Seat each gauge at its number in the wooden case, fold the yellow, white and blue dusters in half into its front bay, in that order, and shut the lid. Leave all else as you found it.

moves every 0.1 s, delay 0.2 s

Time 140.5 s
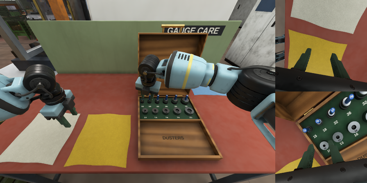C541 R515601347503599515591503459037e580542302 L431598313500600500500500600051e372559265 E500541

R491501483498516502500 L501503499
R491501483498516501500 L500503498
R491501483498517501500 L500503498
R490501483498517502504 L500503499
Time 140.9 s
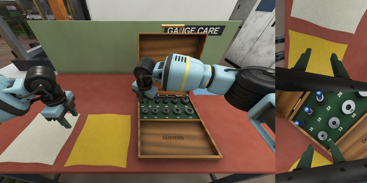C541 R511601340503599511580504439041e579543302 L431599313500600500500500600051e372559265 E500541

R491501483498516502500 L500503499
R491501483498516502500 L500503499
R491501483498517502500e495498501 L500503498
R490501482498517502504 L500503498
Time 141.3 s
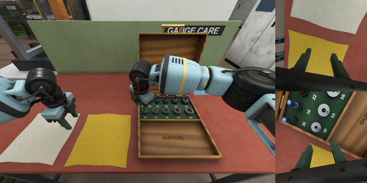C541 R507602332503600507559503419045e577544302 L431600312500600500500500600051e372560264 E500541

R490501482498516502500 L501503499
R491501483498516502500 L501504499
R491502484498517501500 L500504499
R489504484498516501503 L500504499
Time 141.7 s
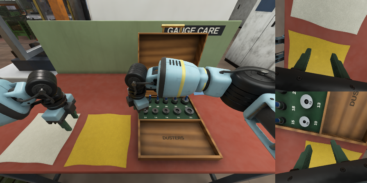C541 R502602324502600503537502407049e576544302 L432602311500600500500500600051e372560264 E500541

R485509482498515502500 L500510498
R481516479499514501500 L501517497
R478525479499513500500 L501525497
R477531481500511500500 L501531497
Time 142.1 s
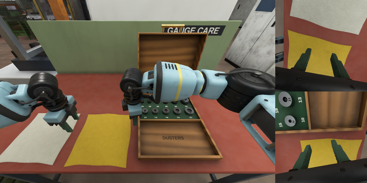C541 R497605316500600500513500401052e572546303 L432605311500600500500500600051e371562263 E500541

R484536487500507501500 L500536498
R492536493 L500537499
R497529498500500500500 L500529500
R499519500 L500518500
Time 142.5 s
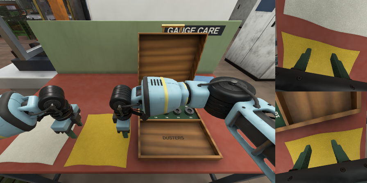C541 R489619309500600499500499400052e565555302 L432619310500600500500500600051e372568261 E500541

R500509500 L500509500
L500504500
R500501500
R500501500
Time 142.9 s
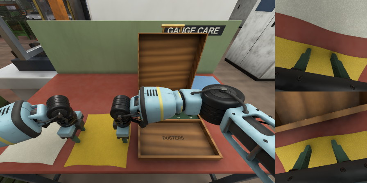C541 R489626309500600500500500400052e564558302 L432626310500600500500500600051e372569260 E500541

hold
hold
R500501500 L501501500
R500503500 L502503500
R500504500 L502505500
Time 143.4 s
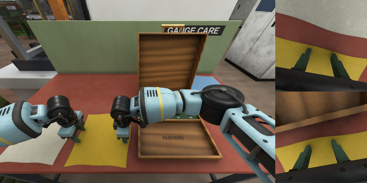C541 R489627309500600500500500400052e564558302 L432627310500600500500500600051e372570260 E500541

R500504500 L502505500
R500504500 L502505500
R500504500
R500505500 L502504500
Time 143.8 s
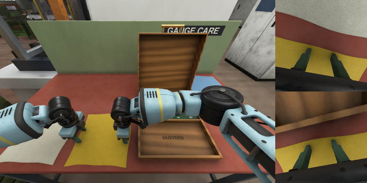C541 R489628309500600500500500400052e564559302 L433628310500600500500500600051e373570261 E500541

R500504500
L502503500
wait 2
R500503500500500500495 L502503500500500499496
hold
L501503500499500500497
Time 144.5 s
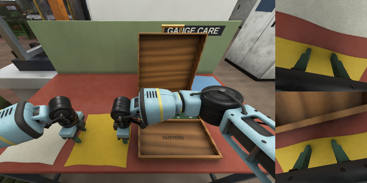C541 R489628309501600500500500400048e564559302 L433628310500600501500499600047e373570261 E500541

R500502501500500500497
L501503500
L501503500500501499500
R500503500500500500496 L501503500500501499496
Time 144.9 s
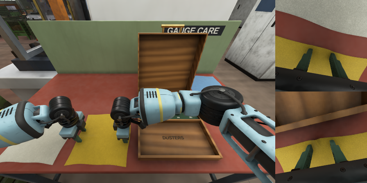C541 R488628309501600500500500400045e564559302 L433628310499600500499500600044e373570261 E500541

hold
R500503501500500500497
hold
R501503501500500501496 L501503500500500500494
